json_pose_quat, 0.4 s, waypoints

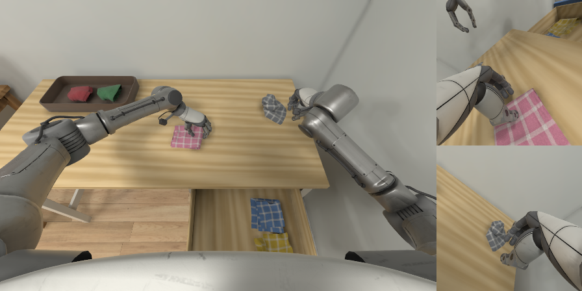R 626 -287 1003, 18 0 -98, 98 0 18, 28, tips 15 29 134, 25 73 135, 7 73 136, -11 73 132. L 635 90 850, 0 -3 -100, 7 100 -3, 37, tips 14 -24 134, 25 -77 135, 7 -77 135, -11 -78 132. Base. Head 0 56. Camera 127 -1 1520, 56 0 -83, 0 -100 0
{"right": {"position": [0.626, -0.287, 1.003], "rotation": [0.064, 0.703, 0.705, 0.063], "gripper": 0.028, "thumb": [0.015, 0.029, 0.134], "index": [0.025, 0.073, 0.135], "middle": [0.007, 0.073, 0.136], "ring": [-0.011, 0.073, 0.132]}, "left": {"position": [0.635, 0.090, 0.850], "rotation": [0.001, 0.034, 0.999, -0.013], "gripper": 0.037, "thumb": [0.014, -0.024, 0.134], "index": [0.025, -0.077, 0.135], "middle": [0.007, -0.077, 0.135], "ring": [-0.011, -0.078, 0.132]}, "base": [0.000, 0.000, 0.000], "head": [0.001, 0.976]}

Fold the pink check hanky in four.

{"left": {"position": [0.634, 0.088, 0.838], "rotation": [0.001, 0.035, 0.999, -0.014], "thumb": [0.014, -0.025, 0.134]}}
